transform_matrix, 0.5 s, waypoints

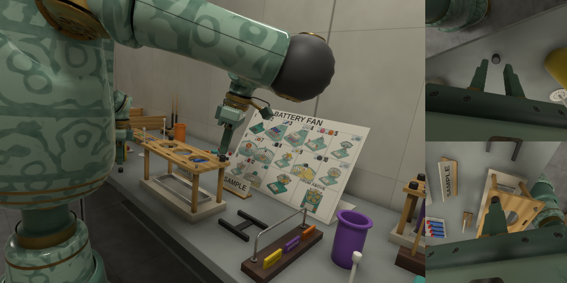R 396 -185 187, -10 17 -98, -86 -51 0, 0. L 282 229 50, 0 0 -100, 53 85 0, 29. Base. Camera -97 -669 395, 66 71 -26, 74 -66 7
right matrix: 0.499 -0.861 -0.100 0.396 -0.844 -0.509 0.168 -0.185 -0.196 0.001 -0.981 0.187; gripper: 0.000
left matrix: -0.846 0.534 -0.002 0.282 0.534 0.846 -0.001 0.229 0.001 -0.002 -1.000 0.050; gripper: 0.029
base: 0.000 0.000 0.000

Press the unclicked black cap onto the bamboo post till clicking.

right matrix: 0.508 -0.861 -0.003 0.396 -0.861 -0.508 0.002 -0.183 -0.003 0.002 -1.000 0.182
left matrix: -0.846 0.534 -0.002 0.282 0.534 0.846 -0.002 0.229 0.001 -0.003 -1.000 0.050
